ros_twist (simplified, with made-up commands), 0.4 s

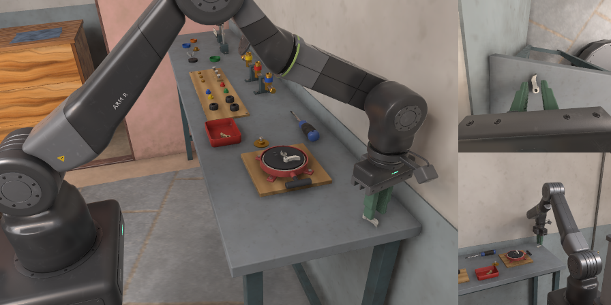R 691 -98 35, 0 0 -100, -97 -25 0, 22. Base. Camera 309 -584 542, 15 83 -53, 97 -22 -6

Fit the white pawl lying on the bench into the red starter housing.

twist: {linear: {x: 0.002, y: 0.001, z: -0.007}, angular: {x: 0.00, y: 0.00, z: 0.00}}
gripper: {position: 0.022}
cmd_vel: {linear: {x: 0.000, y: 0.000}, angular: {z: 0.000}}
